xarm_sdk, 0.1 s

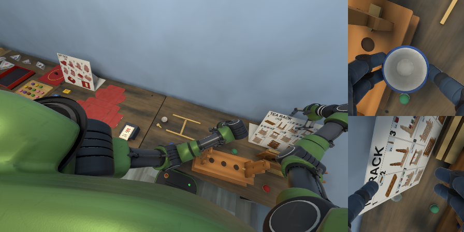R 681 -592 1070, 8 -4 -100, -92 -38 -6, 73, tips 0 -46 146, 12 45 146, -12 45 146. L 423 -142 996, -21 8 -98, 93 33 -17, 47, tips 0 32 145, 12 -32 147, -12 -31 146. Base. Camera 99 19 1720, 48 17 -86, 33 -94 0
right.set_servo_cartesian([681.2, -592.1, 1070.0, -176.6, -4.0, -68.0])
right.set_gripper_position(494)
right.move_thumb(0.0, -45.6, 145.8)
right.move_index(11.5, 45.0, 146.3)
right.move_middle(-11.5, 44.6, 146.5)
left.set_servo_cartesian([422.8, -142.2, 995.9, -170.0, -8.0, 108.2])
left.set_gripper_position(315)
left.move_thumb(0.0, 32.2, 145.3)
left.move_index(11.5, -32.5, 146.7)
left.move_middle(-11.5, -30.9, 146.4)
base.move(0.0, 0.0, 0.0)

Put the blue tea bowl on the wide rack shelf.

right.set_servo_cartesian([681.3, -591.9, 1070.0, -176.6, -4.0, -68.0])
right.set_gripper_position(499)
right.move_thumb(0.0, -45.7, 145.6)
right.move_index(11.5, 45.3, 146.3)
right.move_middle(-11.5, 45.3, 146.4)
left.set_servo_cartesian([382.8, -165.6, 993.2, -173.2, -14.9, 90.6])
left.set_gripper_position(217)
left.move_thumb(0.0, 23.2, 143.6)
left.move_index(11.5, -25.2, 145.6)
left.move_middle(-11.5, -24.0, 144.9)
base.move(0.1, 0.1, 0.0)
